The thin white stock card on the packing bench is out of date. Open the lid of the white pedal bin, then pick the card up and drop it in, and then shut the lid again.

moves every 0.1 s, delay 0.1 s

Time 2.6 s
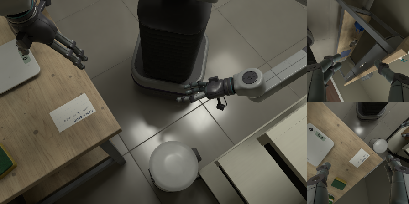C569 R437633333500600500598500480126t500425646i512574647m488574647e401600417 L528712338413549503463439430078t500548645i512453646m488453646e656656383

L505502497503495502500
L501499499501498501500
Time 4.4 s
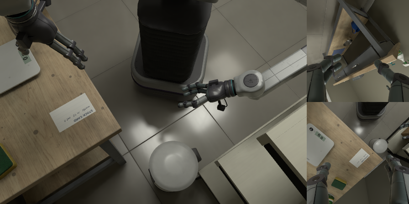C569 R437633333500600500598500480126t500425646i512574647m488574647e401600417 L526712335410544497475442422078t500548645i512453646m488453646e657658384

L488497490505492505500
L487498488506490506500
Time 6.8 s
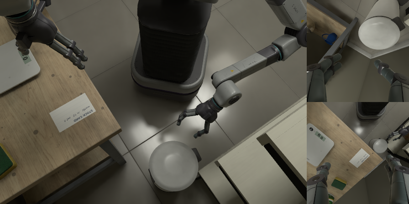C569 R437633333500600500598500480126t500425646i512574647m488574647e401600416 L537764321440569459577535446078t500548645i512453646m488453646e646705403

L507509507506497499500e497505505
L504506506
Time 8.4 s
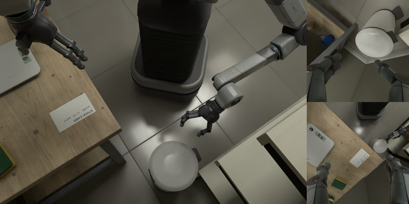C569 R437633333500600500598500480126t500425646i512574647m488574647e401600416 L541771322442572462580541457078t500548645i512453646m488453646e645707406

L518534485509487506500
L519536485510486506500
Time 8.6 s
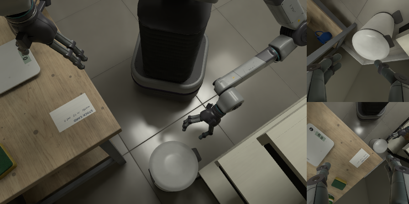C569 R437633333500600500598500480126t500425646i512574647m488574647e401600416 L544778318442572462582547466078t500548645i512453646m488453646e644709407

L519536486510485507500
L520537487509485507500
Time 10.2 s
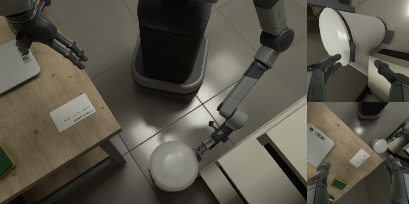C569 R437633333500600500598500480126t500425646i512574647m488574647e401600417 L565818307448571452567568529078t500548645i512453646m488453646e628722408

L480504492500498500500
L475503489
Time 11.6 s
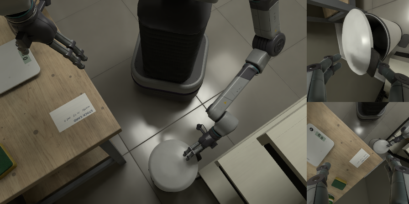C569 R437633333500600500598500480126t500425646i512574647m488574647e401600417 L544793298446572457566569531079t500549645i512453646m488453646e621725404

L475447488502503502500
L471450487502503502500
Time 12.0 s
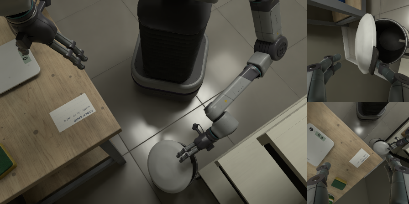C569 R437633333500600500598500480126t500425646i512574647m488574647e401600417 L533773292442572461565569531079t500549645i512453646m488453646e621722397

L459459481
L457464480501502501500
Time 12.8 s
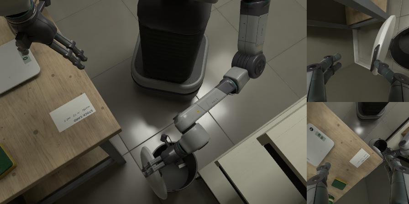C569 R437633333500600500598500480126t500425646i512574647m488574647e401600417 L497750275439570463563571530077t500547645i512453646m488453646e593718375

L489497496t500500501
L497498499t500501500
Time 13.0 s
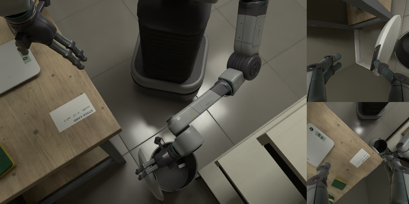C569 R437633333500600500598500480126t500425646i512574647m488574647e401600417 L493749274438570463563572530076t500547645i512453646m488453646e588716372

hold
hold
hold
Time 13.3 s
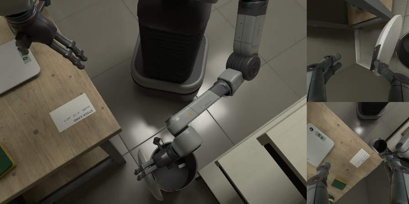C569 R437633333500600500598500480126t500425646i512574647m488574647e401600417 L492749273438569463563572529077t500548645i512453646m488453646e587716372

hold
hold
L502498501
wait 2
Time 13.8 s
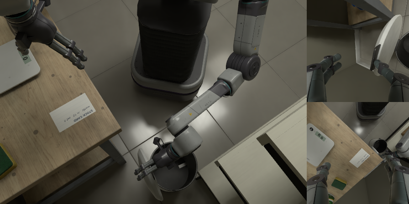C569 R437633333500600500598500480126t500425646i512574647m488574647e401600417 L492749273438569463563572529077t500548645i512453646m488453646e587716372

L501499501
hold
L504496502t500506500i500495500m500495500
L510491505t500512500i500489500m500489500
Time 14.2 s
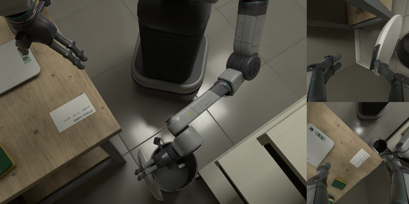C569 R437633333500600500598500480126t500425646i512574647m488574647e401600417 L493749273438569463563572529077t500548645i512453646m488453646e587716372

L513480508t500516500i500484500m500484500
L513466510501501499500t500519500i500482500m500482500
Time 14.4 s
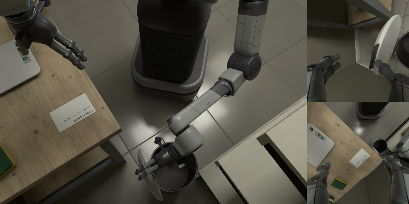C569 R437633333500600500598500480126t500425646i512574647m488574647e401600417 L494748274438569463563572529087t500553646i512449647m488449647e589716373

L507453510502501499500t500517500i500483500m500483500
L499444509502501499500t500512500
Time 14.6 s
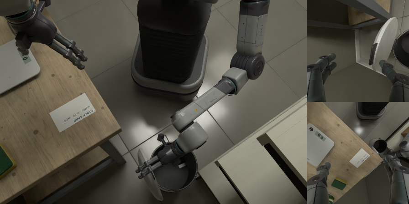C569 R437633333500600500598500480126t500425646i512574647m488574647e401600417 L497742276439570463563571530110t500564646i512437647m488437647e592716373

L491443509502502499500
L486441509502502499500t500501500
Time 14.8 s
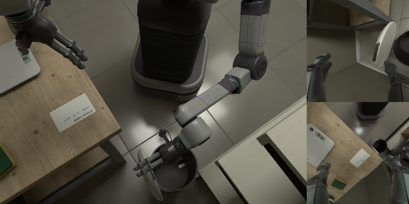C569 R437633333500600500598500480126t500425646i512574647m488574647e401600417 L497732278439571464564571530126t500575646i512427647m488427647e593714371

L483444511503502499500t500499500
L480444513502502500500
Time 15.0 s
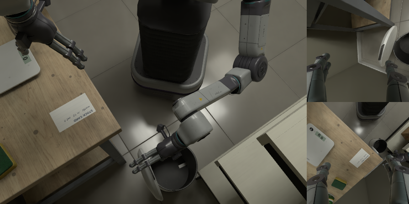C569 R437633333500600500598500480126t500425646i512574647m488574647e401600417 L494720280439572466565570530126t500576646i512426647m488426647e591711367

L478447517502502500500
L475450521501502499500
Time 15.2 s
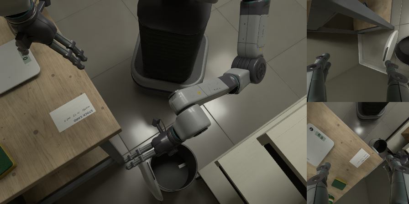C569 R437633333500600500598500480126t500425646i512574647m488574647e401600417 L490709282439572468566569531126t500575646i512426647m488426647e587707363

L472454527501503498500
L469459532501503498500
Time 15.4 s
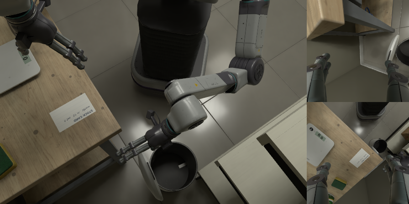C569 R437633333500600500598500480126t500425646i512574647m488574647e401600417 L485699286439573470566568530126t500575646i512426647m488426647e583703360

L468466536502503498500
L467473539502503498500
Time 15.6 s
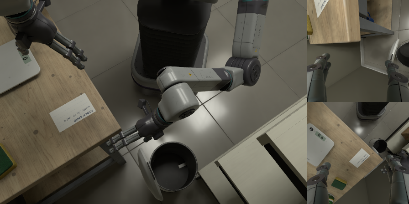C569 R437633333500600500598500480126t500425646i512574647m488574647e401600417 L479691292439574471568567529126t500575646i512426647m488426647e578700358

L465481542502503498500
L464488543502503497500
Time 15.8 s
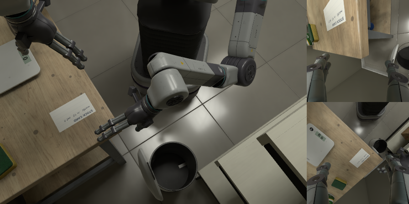C569 R437633333500600500598500480126t500425646i512574647m488574647e401600417 L472685300440575474570566529126t500575646i512426647m488426647e573698357

L463497542502503497500
L464504539501503497500
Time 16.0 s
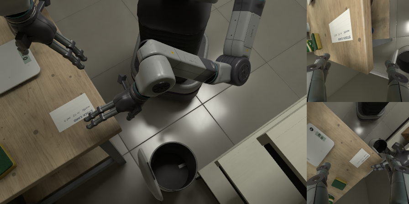C569 R437633333500600500598500480126t500425646i512574647m488574647e401600417 L464683309441577476572564529126t500575646i512426647m488426647e567696357

L472510528501502497500
L481512516
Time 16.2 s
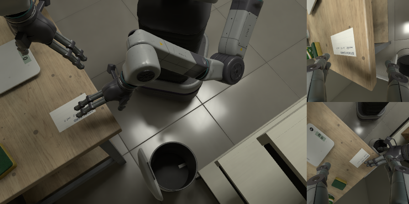C569 R437633333500600500598500480126t500425646i512574647m488574647e401600417 L457684317442579478574562528126t500575646i512426647m488426647e562696359

L491509506
L497504503
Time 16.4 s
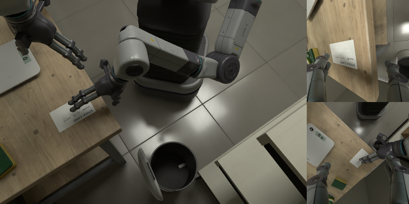C569 R437633333500600500598500480126t500425646i512574647m488574647e401600417 L452686321444580479575560527126t500575646i512426647m488426647e558696360

L500499501
hold
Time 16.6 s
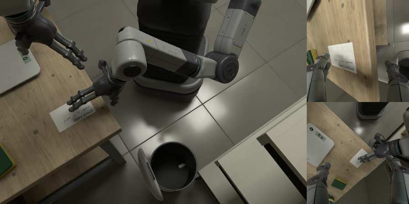C569 R437633333500600500598500480126t500425646i512574647m488574647e401600417 L451688321443580479575560527126t500575646i512426647m488426647e558696360

hold
L501503501
L501508500
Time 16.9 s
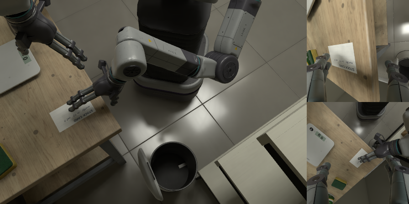C569 R437633333500600500598500480126t500425646i512574647m488574647e401600417 L451688321443580479575560527126t500575646i512426647m488426647e558696360

L501513500501500499500
L501515500
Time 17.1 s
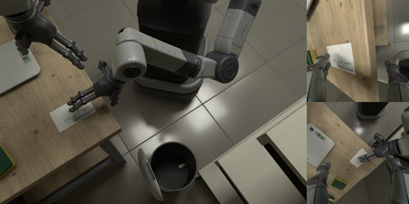C569 R437633333500600500598500480126t500425646i512574647m488574647e401600417 L451690321443580479575561527126t500575646i512426647m488426647e559697361

L501515500
L502512501
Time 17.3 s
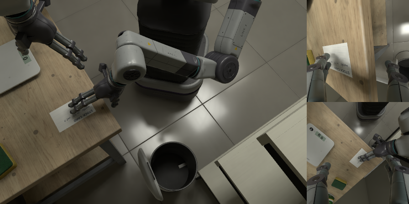C569 R437633333500600500598500480126t500425646i512574647m488574647e401600417 L451693321444580480575560528126t500575646i512426647m488426647e559698361

L504505503
L508502505
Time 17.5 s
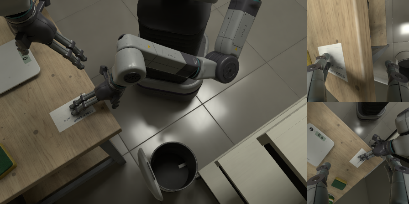C569 R437633333500600500598500480126t500425646i512574647m488574647e401600417 L451696321444580480575560528126t500575646i512425646m488425646e560700362

L515501509
L521500513i500503501m500503501
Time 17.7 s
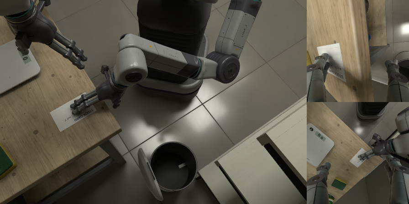C569 R437633333500600500598500480126t500425646i512574647m488574647e401600417 L452696322444580479575560528126t500575646i512424646m488424646e561701362

L524499515m500504501
L525500516i500504502m500505502
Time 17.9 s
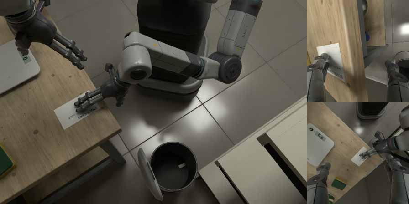C569 R437633333500600500598500480126t500425646i512574647m488574647e401600417 L455696324443580479575560528126t500575646i512423646m488423646e564703363

L524500516i500505502
L522500515
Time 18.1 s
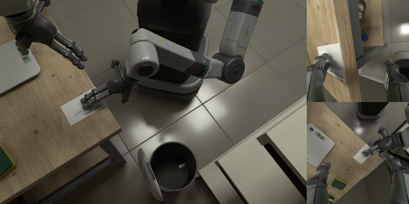C569 R437633333500600500598500480126t500425646i512574647m488574647e401600417 L460696327443580479575560528126t500575646i512424646m488424646e567705364

L518500511m500505502
L512499508i500505502m500505502
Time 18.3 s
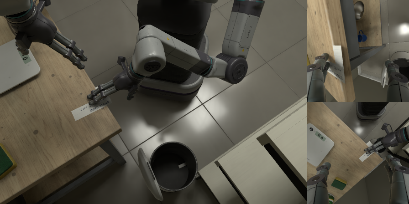C569 R437633333500600500598500480126t500425646i512574647m488574647e401600417 L465696330443580479575560528126t500575646i512425646m488424646e571707365

L507496504
L503492502m500505502
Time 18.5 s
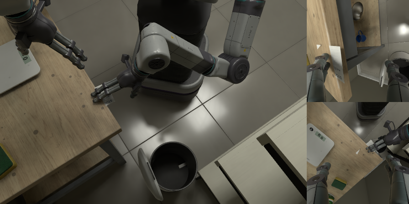C569 R437633333500600500598500480126t500425646i512574647m488574647e401600417 L467696332443580479575560528126t500575646i512425646m488425646e573708365

L502489501m500505502
L502488501m500502501
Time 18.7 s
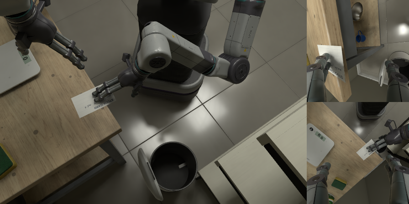C569 R437633333500600500598500480126t500425646i512574647m488574647e401600417 L468695332444580480575560528126t500575646i512427647m488427647e572708365

L501491501i500498499m500498499
hold
